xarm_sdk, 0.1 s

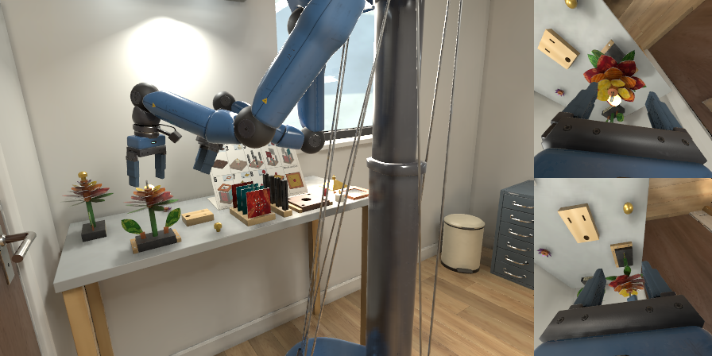R 446 -154 212, 40 21 -89, -44 90 1, 64. L 588 -51 216, 15 -9 -98, 51 86 0, 85. Base. Camera 317 809 393, -8 -97 -23, -99 10 -6
right.set_servo_cartesian([446.4, -154.3, 212.2, 179.3, 26.6, -154.0])
right.set_gripper_position(583)
left.set_servo_cartesian([587.7, -51.0, 216.1, -180.0, 10.4, 149.3])
left.set_gripper_position(768)
base.move(0.0, 0.0, 0.0)

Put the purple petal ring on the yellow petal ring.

right.set_servo_cartesian([480.3, -195.5, 185.1, 179.4, 24.0, -161.5])
left.set_servo_cartesian([564.1, -2.8, 216.7, -179.9, 11.8, 149.8])
